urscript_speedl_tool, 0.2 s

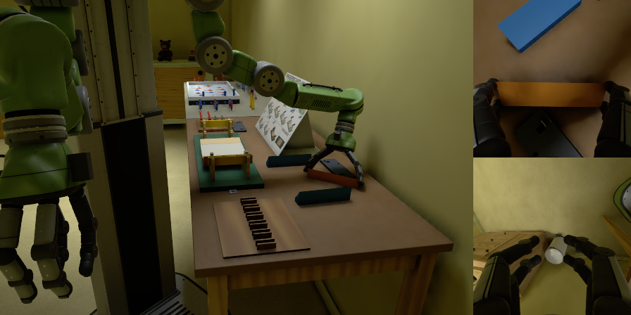R -199 265 298, 13 94 -32, -3 33 94, 37, tips 18 -27 147, 18 26 146, -18 26 146, -18 -27 147. L 314 461 979, -24 89 -40, -85 0 52, 126, tips 18 86 139, 18 -87 138, -18 -87 138, -18 86 138. Base. Camera 1259, 0 37 93, 100 0 0

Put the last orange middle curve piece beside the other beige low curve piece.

speedl(in_tool([0.000, 0.000, 0.000, 0.00, 0.00, 0.00]), a=5) # right
rq_move(179) # right
set_thumb([0.000, 0.000, 0.000]) # right
set_index([0.000, 0.000, 0.000]) # right
set_middle([0.000, 0.000, 0.000]) # right
set_ring([0.000, 0.000, 0.000]) # right
speedl(in_tool([0.052, 0.003, -0.083, -0.25, -0.08, 0.51]), a=5) # left
rq_move(0) # left
set_thumb([0.000, 0.000, 0.000]) # left
set_index([0.000, 0.000, 0.000]) # left
set_middle([0.000, 0.000, 0.000]) # left
set_ring([0.000, 0.000, 0.000]) # left
set_base([0.000, 0.000, 0.00])
